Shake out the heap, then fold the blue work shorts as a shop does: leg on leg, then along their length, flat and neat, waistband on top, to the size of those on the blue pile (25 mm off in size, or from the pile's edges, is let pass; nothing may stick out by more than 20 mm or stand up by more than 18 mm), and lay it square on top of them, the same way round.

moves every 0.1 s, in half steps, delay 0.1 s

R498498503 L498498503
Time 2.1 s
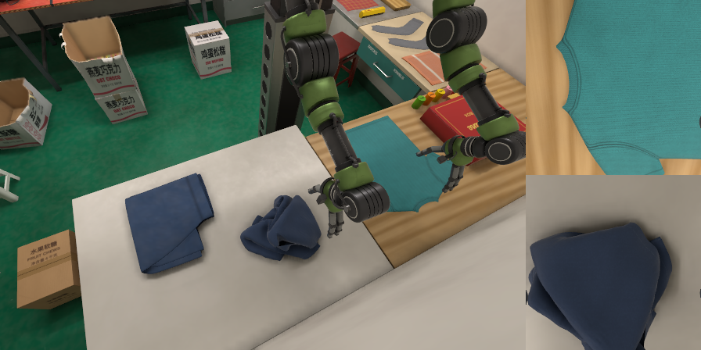C560 R555676319500600500536500407126t500425646i512574647m488574647e532590378 L658676358500600500464500593126t500575645i512426647m488426647e635589418

R497496501498502499500
R498494496495508497500
R495492490491514495500
R492488483487522494500
R486486480485528493500
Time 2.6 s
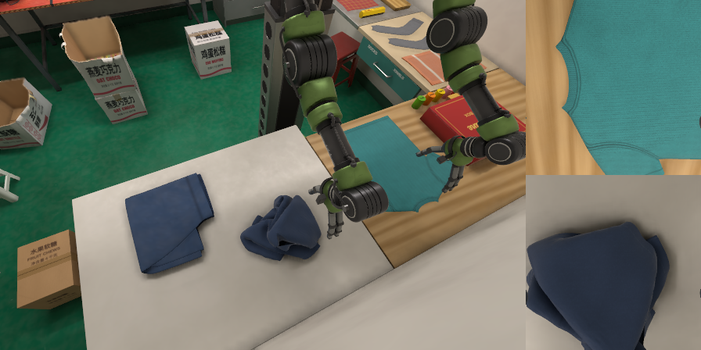C560 R555675317502600497532497405126t500425646i512574647m488574647e530592380 L658676358500600500464500593126t500575645i512426647m488426647e635589418

R484480476482534491500
R482478475481536489500
R481474477481536489500
R479470480482536487500
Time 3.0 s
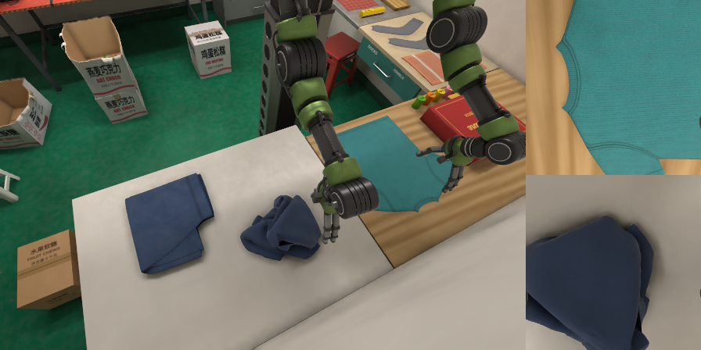C560 R553672312505599487513486402126t500425646i512574647m488574647e525596384 L658676358500600500464500593126t500575645i512426647m488426647e635589418

R478466482484538488500
R476464485485538486500
R477460488485538486500
R475458492485538486500
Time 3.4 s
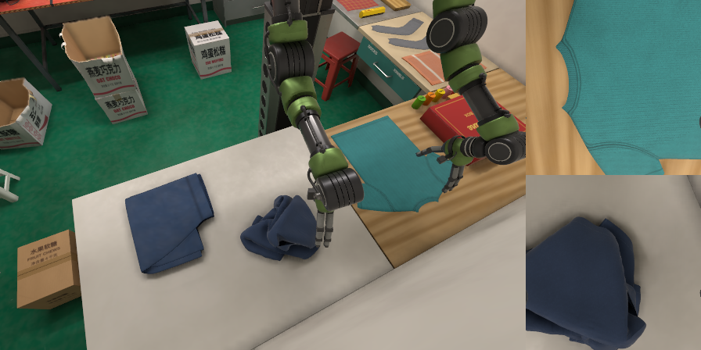C560 R549667309508597476490477403126t500425646i512574647m488574647e520601390 L658676358500600500464500593126t500575645i512426647m488426647e635589418

R474454496486538484500
R474452501487538483500
R472448504487536483500
R471444508487536483500
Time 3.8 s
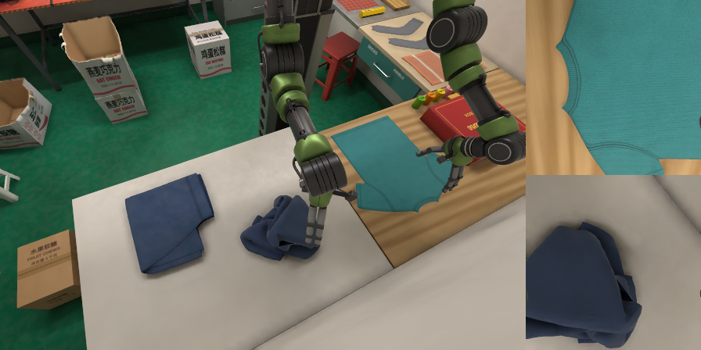C560 R545659307511594466466472410126t500425646i512574647m488574647e516606397 L658676358500600500464500593126t500575645i512426647m488426647e635589418

R471440513488536481500
R472438518489536479500
R472434523490536478500
R473430528490536478500
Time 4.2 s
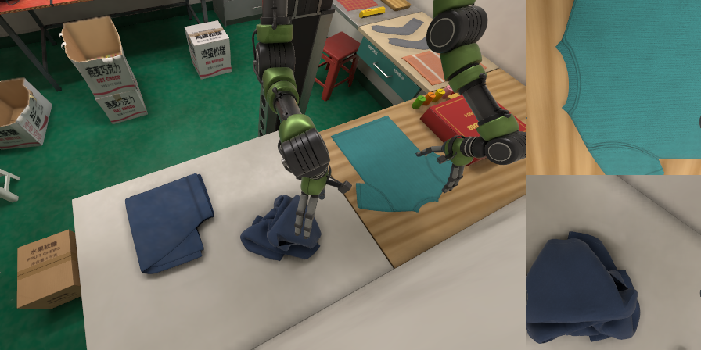C560 R540649309513590458445471422126t500425646i512574647m488574647e512610405 L658676358500600500464500593126t500575645i512426647m488426647e635589418

R474426536491536476500
R474424543494534475500
R477420549494534475500
R478416555493532473500
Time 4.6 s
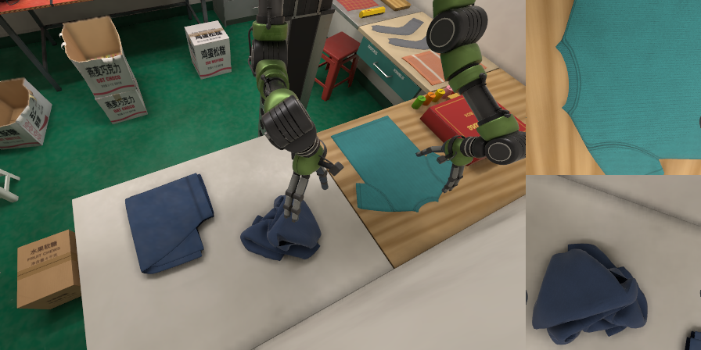C560 R536637315516586451427477436126t500425646i512574647m488574647e509613414 L658676358500600500464500593126t500575645i512426647m488426647e635589418

R480414563493532473500
R481416566495528474500
R487420564497524475500
R492432556496518479500
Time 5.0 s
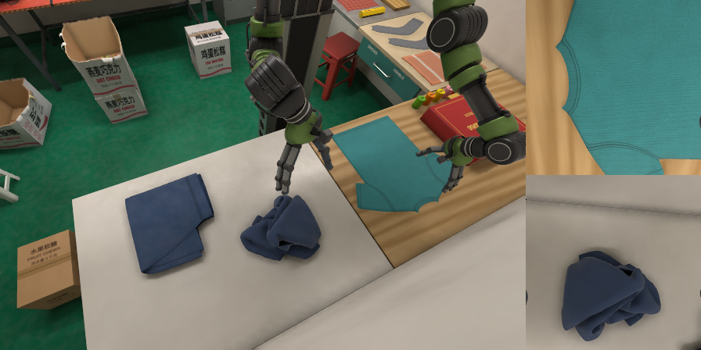C560 R532623324519581445414487451126t500425646i512574647m488574647e508615424 L658676358500600500464500593126t500575645i512426647m488426647e635589418

R495446546499514483500
R497466531499508490500 L501498503
R499482518
hold
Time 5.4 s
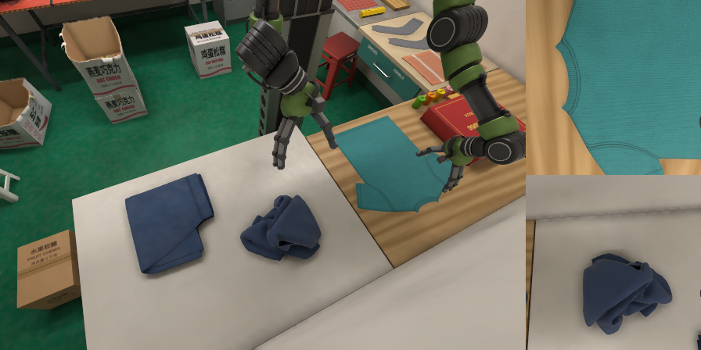C560 R532614331522579443409495458126t500425646i512574647m488574647e507616429 L658676359500600500464500593126t500575645i512426647m488426647e635589418

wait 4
R500498504
hold
R500498504
hold
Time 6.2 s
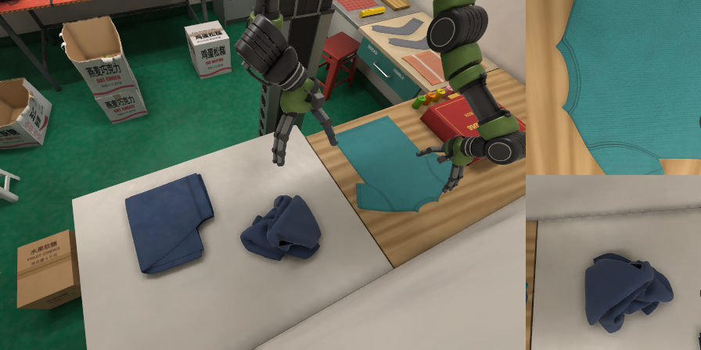C560 R531614332522579443409495458126t500425646i512574647m488574647e507616429 L658676359500600500464500593126t500575645i512426647m488426647e635589418

hold
B500499500
B500494501
B500485502
B500474504
B500464505
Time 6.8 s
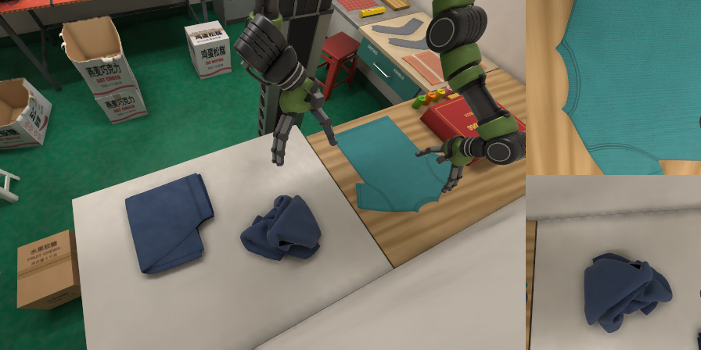C560 R530613331522579443409495458126t500425646i512574647m488574647e503616427 L656676358499600500463500593126t500575645i512426647m488426647e630589416

B500455506
B500448506
B501442507
B501438508
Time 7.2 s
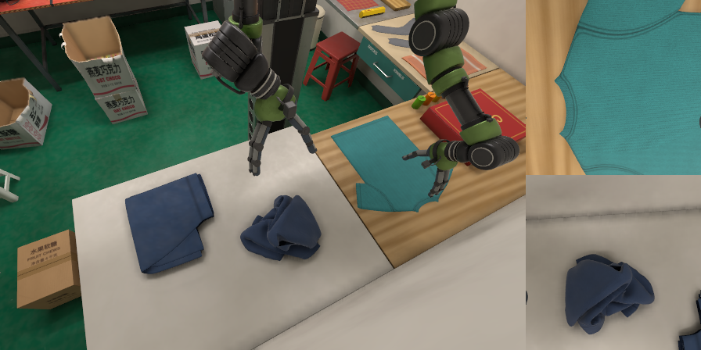C560 R513614323523579443410495457126t500425646i512574647m488574647e484616418 L639676352500600500462500592126t500575645i512426647m488426647e612589410

B501436509
B500435509
B500436509
R498498503 B500439508
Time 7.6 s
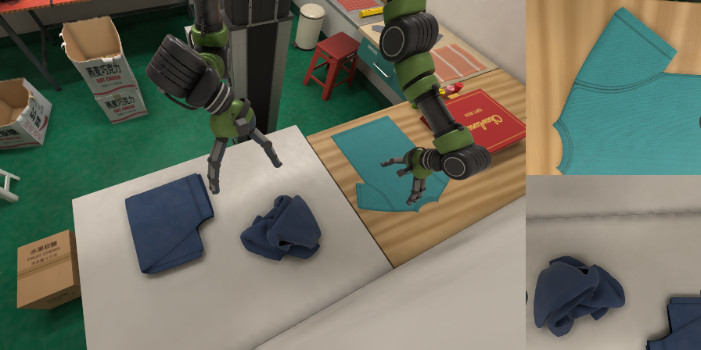C560 R492614312525579444411495454126t500425646i512574647m488574647e461616406 L617676344500600500459500591126t500575645i512426647m488426647e589589401

B501444507
B501450506
B500457506
B500466505
